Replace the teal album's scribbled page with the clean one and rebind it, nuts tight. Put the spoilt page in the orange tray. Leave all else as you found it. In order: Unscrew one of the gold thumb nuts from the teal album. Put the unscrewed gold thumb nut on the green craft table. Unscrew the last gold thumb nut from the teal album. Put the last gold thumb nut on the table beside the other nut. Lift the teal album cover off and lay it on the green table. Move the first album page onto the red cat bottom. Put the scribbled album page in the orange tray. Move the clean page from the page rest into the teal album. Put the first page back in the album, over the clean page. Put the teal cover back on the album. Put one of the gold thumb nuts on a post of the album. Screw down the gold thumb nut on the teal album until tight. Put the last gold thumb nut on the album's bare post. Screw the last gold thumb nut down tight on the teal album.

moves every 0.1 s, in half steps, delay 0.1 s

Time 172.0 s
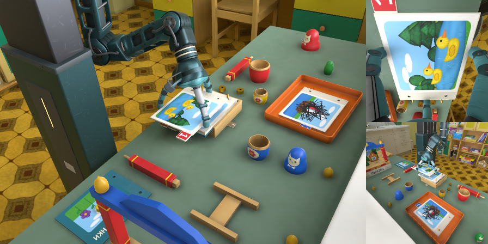C539 R495649450500600500460500591148t500408647i582547646m420546646e428614484

R531500542t501512504i489488506m506495503
R534502545t501511504i489488506m506495503
R529504541t501510504i489488506m506495503
R520506527t501511504i489488506m506495503
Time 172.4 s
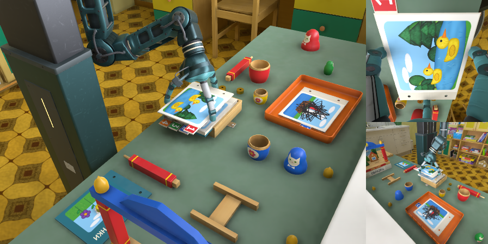C539 R502650458500600499460501591148t500408647i582547646m420546646e433614482

R511510514t501511504i489488506m505495503
R505512504t501512504i489488506m505495503
R502512501t501512504i489488506m505495503
R500514500t501511504i489488506m505495503
